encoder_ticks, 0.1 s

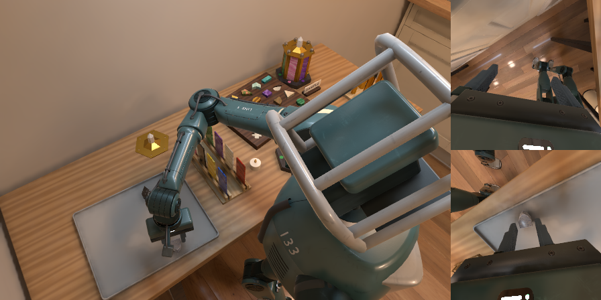R joints 76 29 -91 110 76 -87 -32, 384 -66 43, 1 0 -100, 91 41 1, 37. L joints 5 104 9 127 110 -93 38, 311 362 233, 0 0 -100, 0 -100 0, 110. Torso joints 425. Base. Camera 208 295 922, 6 -62 -78, -99 -10 0
2914,2375,1008,3304,2907,1063,1683,37,2109,3231,2146,3489,3295,993,2475,110,425,0,0,2048

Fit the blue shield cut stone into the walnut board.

2902,2376,1000,3301,2892,1073,1682,37,2109,3231,2146,3489,3295,993,2475,110,425,0,0,2048
